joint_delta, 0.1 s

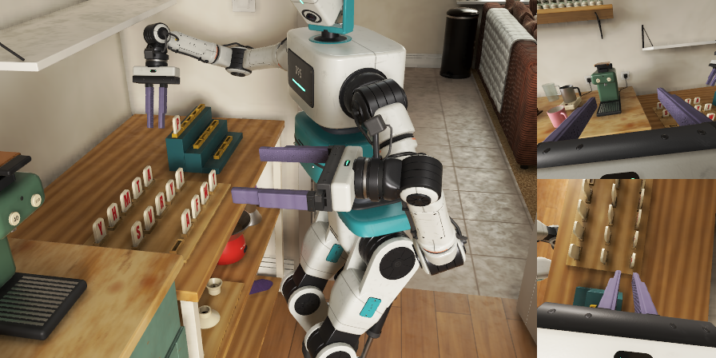R joints 54 60 -33 96 -91 99 -36, 487 -327 180, 15 34 -93, 90 -44 -1, 24. L joints -12 39 73 116 -66 83 -32, 363 452 366, 85 -52 -7, -52 -85 5, 128. Torso joints 351. Base. Camera 529 1238 760, -21 -87 -45, -97 25 -3

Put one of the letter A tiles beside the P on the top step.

R492446464476445461504500 B500500500
